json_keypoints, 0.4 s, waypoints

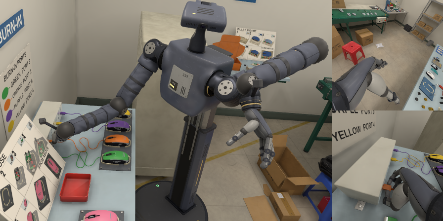R 566 -353 33, 32 -31 -89, -68 -73 1, 8, tips 14 31 107, 18 62 109, 6 45 63, -10 43 56, -22 42 51. L 339 487 466, 74 11 -66, 35 -90 24, 96, tips 15 12 123, 21 -106 124, 4 -106 125, -13 -107 122, -28 -104 102. Base. Camera 1019 749 991, -63 -56 -53, -72 68 14
{"right": {"points": [527.3, -315.7, 140.1, 575.8, -343.1, 32.8, 556.5, -363.6, 33.0], "thumb": [14.4, 30.5, 106.6], "index": [17.8, 62.1, 109.4], "middle": [6.5, 45.4, 62.9], "ring": [-10.2, 43.2, 55.8], "little": [-21.9, 41.7, 50.8]}, "left": {"points": [249.7, 473.1, 545.1, 359.0, 434.3, 479.4, 318.0, 539.2, 451.7], "thumb": [15.0, 12.0, 123.1], "index": [21.1, -105.6, 124.2], "middle": [4.0, -106.2, 125.3], "ring": [-12.6, -106.9, 121.5], "little": [-28.2, -104.4, 102.2]}, "base": [0.0, 0.0, 0.000]}

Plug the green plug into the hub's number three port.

{"right": {"points": [527.3, -315.6, 139.8, 577.5, -340.8, 32.4, 554.4, -365.4, 32.7], "thumb": [15.9, 26.5, 106.6], "index": [17.8, 66.7, 108.1], "middle": [6.5, 44.4, 70.3], "ring": [-10.2, 40.6, 60.5], "little": [-20.9, 39.5, 56.0]}, "base": [-0.1, 0.0, 0.000]}
